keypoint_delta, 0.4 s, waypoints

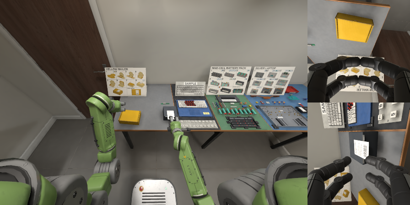R 140 666 404, -1 53 85, 0 85 -53, 25, tips 18 -21 147, 18 20 147, -18 21 147, -18 -21 146. L -232 525 416, -4 82 56, -100 0 -7, 0, tips 18 8 130, 18 -5 130, -18 -7 130, -18 6 130. Base. Camera 814, 0 75 66, 100 0 0

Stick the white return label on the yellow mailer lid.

R513596512500428516500447537i500501500m500500500r500499500 L500500500t500499499i500502498m500502499r500497499 B500500500
